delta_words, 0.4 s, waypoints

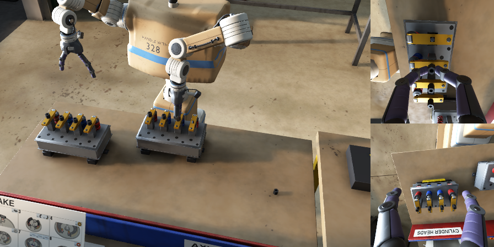R -434 844 1213, 0 100 0, 94 0 -34, 126, tips 0 -74 146, 0 74 147. L -22 959 1067, 0 100 0, -15 0 -99, 8, tips 0 12 145, 0 -13 146. Base. Camera 1142, 0 68 73, 100 -1 0

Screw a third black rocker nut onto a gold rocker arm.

R right 0 tipaway 0t500500500i500500500 L up 1 cw 53 close 8t500460469i500553450 B500500500
